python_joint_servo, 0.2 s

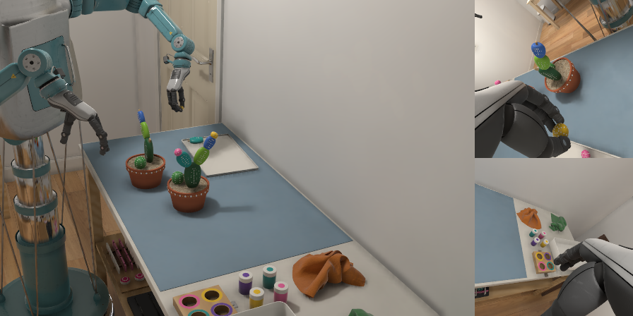R joints 33 51 -14 120 46 -93 31, 464 -326 360, 0 0 -100, 100 0 0, 96, tips 15 -12 123, 21 106 124, 4 106 125. L joints 81 77 -108 99 -63 44 90, 383 370 199, 20 11 -97, -2 99 11, 17, tips 16 -31 124, 23 -63 125, 7 -62 125. Torso joints 466. Base. Camera 1263 -1413 976, -31 84 -44, 93 36 3
right.servo_j([0.572, 0.882, -0.252, 2.087, 0.800, -1.625, 0.546])
right.gripper.move(0.096)
right.move_thumb(0.015, -0.012, 0.123)
right.move_index(0.021, 0.106, 0.124)
right.move_middle(0.004, 0.106, 0.125)
left.servo_j([1.417, 1.345, -1.891, 1.734, -1.105, 0.763, 1.573])
left.gripper.move(0.017)
left.move_thumb(0.016, -0.031, 0.124)
left.move_index(0.023, -0.063, 0.125)
left.move_middle(0.007, -0.062, 0.125)
torso.move(0.466)
base.move(0.000, 0.000, 0.000)

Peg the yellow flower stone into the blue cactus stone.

left.servo_j([1.446, 1.379, -1.880, 1.873, -1.189, 0.798, 1.557])
left.gripper.move(0.002)
left.move_thumb(0.017, -0.041, 0.121)
left.move_index(0.023, -0.058, 0.123)
left.move_middle(0.006, -0.056, 0.123)
